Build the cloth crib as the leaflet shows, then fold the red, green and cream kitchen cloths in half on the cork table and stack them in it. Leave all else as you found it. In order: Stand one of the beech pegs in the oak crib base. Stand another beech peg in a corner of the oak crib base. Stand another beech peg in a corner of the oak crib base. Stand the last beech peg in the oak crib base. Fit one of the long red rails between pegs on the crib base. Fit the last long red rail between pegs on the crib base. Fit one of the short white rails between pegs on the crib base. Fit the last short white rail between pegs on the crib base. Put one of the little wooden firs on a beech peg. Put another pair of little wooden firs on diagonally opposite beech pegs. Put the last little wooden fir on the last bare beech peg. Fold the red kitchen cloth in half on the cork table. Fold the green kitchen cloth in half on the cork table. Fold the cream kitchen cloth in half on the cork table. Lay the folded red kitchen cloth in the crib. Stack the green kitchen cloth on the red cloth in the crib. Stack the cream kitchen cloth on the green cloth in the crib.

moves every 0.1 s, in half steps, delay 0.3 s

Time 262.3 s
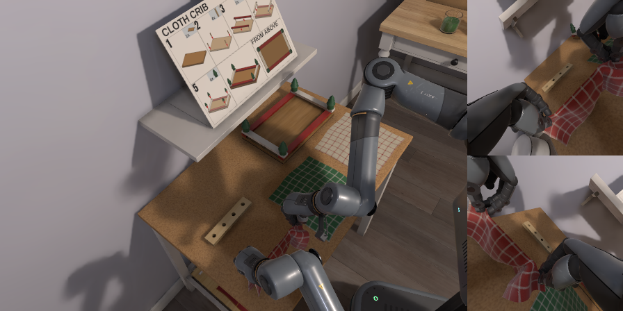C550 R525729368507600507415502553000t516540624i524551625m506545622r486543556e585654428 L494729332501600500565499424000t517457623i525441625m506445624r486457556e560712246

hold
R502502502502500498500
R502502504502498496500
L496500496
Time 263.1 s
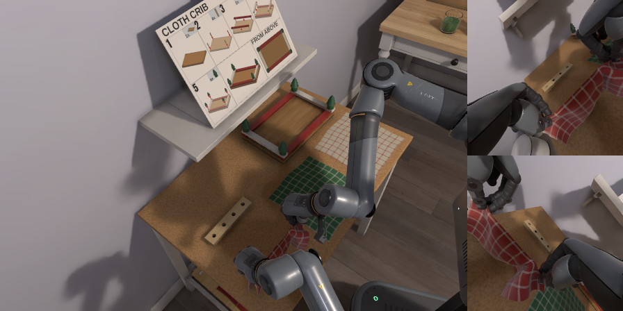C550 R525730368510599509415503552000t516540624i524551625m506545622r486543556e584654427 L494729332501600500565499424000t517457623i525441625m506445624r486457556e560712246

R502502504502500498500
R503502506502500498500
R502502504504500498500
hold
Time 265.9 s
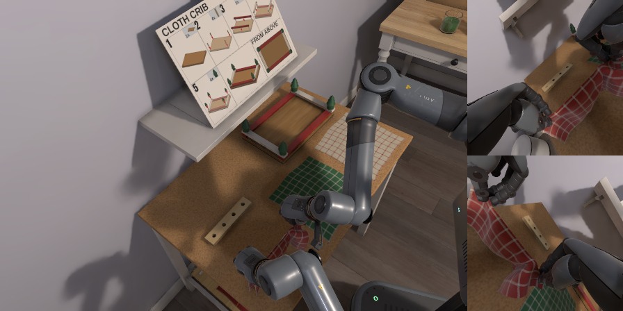C550 R525729368516597517415504553000t516541624i524551625m506545622r486543556e581653423 L493729331501600500565499424000t518457623i525440625m506444624r486457556e560712246

R499510510500500500500 L490508499
R493516513498500500500 L486512503
R489520515496500502500 L483516508
R487522517 L481520510
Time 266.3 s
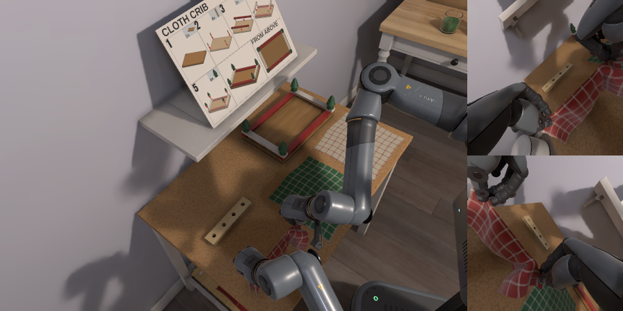C550 R525730368516597517415504553000t516541624i524551625m506545622r486543556e581654423 L493730332501600500565499424000t518457623i525440625m506444624r486457556e560712247

R486522519496500502500 L479520512
R484522519496500502500e507508511 L477520512
R484522521496500504500e507504509 L477518514
R482520524496500504500 L477518514
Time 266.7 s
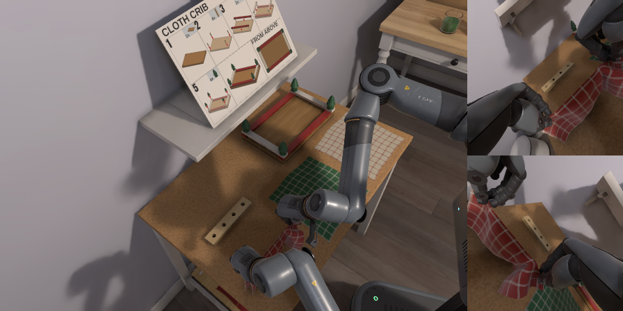C550 R522734371514598514415504553000t516541624i524551625m506545622r486543556e582656425 L490733335501600500565499424000t518457623i525440625m506444624r486457556e558713249

R482518524496500504500 L477516514
R482518522496500504500 L477516514
R484520521494500504500 L477518514
R484522521 L477520512
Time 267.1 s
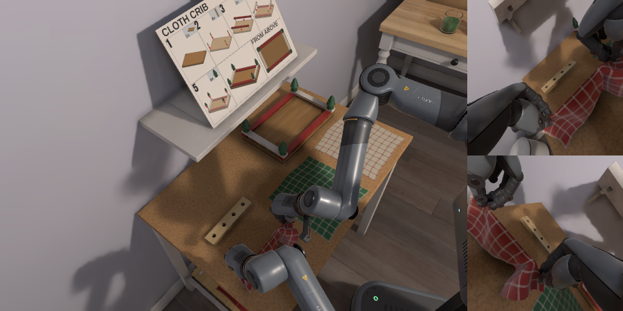C550 R517738374511599511415503553000t516541624i524551625m506544622r486543556e583657426 L485737338501600500565499424000t518457623i525440625m506444624r486457556e556712254

R484522519496500502500 L479520512
R484522519496500504500 L479522512
R486522519496500504500 L479522512
R488520519496500502500 L483518510
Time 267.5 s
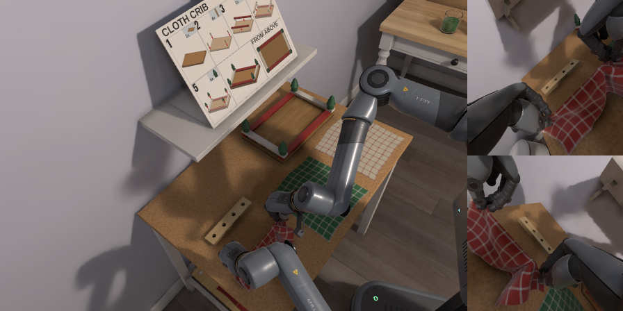C550 R514742378509599508415503553000t516541624i524551625m506544622r486543556e584660428 L481741342501600500565499424000t518457623i525440625m506444624r486457556e555712258

R491516517498500502500 L487514507
R495512512498500502500 L488510503
R497508508 L490508501
R499506506
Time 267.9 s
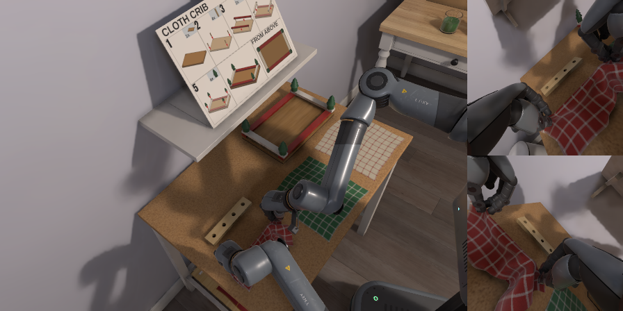C550 R511745381507600505415503553000t516541624i524551625m506544622r486543556e585662429 L479744344501600500565499424000t518457623i525440625m506444624r486457556e554712261

hold
R502504504 L496502496
hold
hold
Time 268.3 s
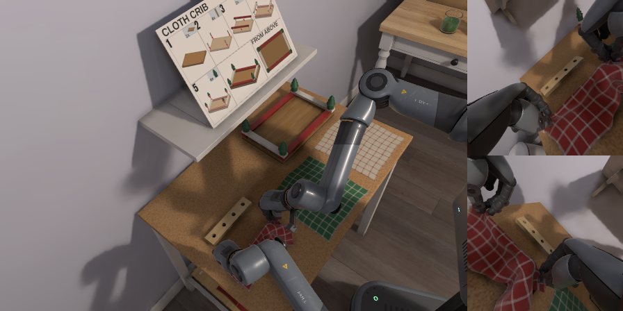C550 R510746382506600505415502553000t516541624i524551625m506544622r486543556e585663429 L477746345501600500565499424000t518457623i525440625m506444624r486457556e553712262

hold
R501506506500500500500 L496504498
R499508508 L494506501
R495512510498500502500 L490510503
R493516513 L488514505
